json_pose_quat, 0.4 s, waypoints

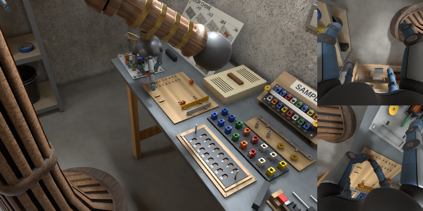R 523 -144 80, 0 3 -100, 73 -68 -2, 10, tips 0 -16 178, 131 0 170, 0 14 178, -127 0 171. L 293 653 277, 0 0 -100, 39 -92 0, 195, tips 0 110 179, 110 0 179, 0 -110 179, -110 0 179. Base. Camera -300 -779 788, 61 43 -66, 57 -82 0
{"right": {"position": [0.523, -0.144, 0.080], "rotation": [0.013, -0.917, -0.399, -0.008], "gripper": 0.010, "thumb": [0.000, -0.016, 0.178], "index": [0.131, 0.000, 0.170], "middle": [0.000, 0.014, 0.178], "ring": [-0.127, 0.000, 0.171]}, "left": {"position": [0.293, 0.653, 0.277], "rotation": [0.002, -0.980, -0.197, 0.001], "gripper": 0.195, "thumb": [0.000, 0.110, 0.179], "index": [0.110, 0.000, 0.179], "middle": [0.000, -0.110, 0.179], "ring": [-0.110, 0.000, 0.179]}, "base": [0.000, 0.000, 0.000]}

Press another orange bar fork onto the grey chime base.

{"right": {"position": [0.570, -0.053, 0.066], "rotation": [0.017, -0.875, -0.484, -0.010], "gripper": 0.000, "thumb": [0.000, -0.013, 0.177], "index": [0.135, 0.000, 0.166], "middle": [0.000, 0.010, 0.176]}, "left": {"position": [0.293, 0.654, 0.277]}}
